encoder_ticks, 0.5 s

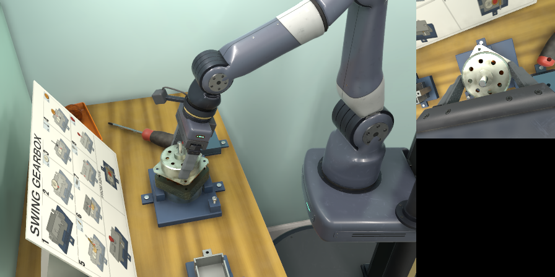R joints -17 17 96 -2 48 5, 491 126 113, 33 7 -94, 23 -97 1, 89. Torso joints 419. Base. Camera 417 885 791, 1 -77 -63, -100 0 -1
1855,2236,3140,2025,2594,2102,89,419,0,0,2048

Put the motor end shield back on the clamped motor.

1856,2249,3153,2025,2569,2102,80,419,0,0,2048
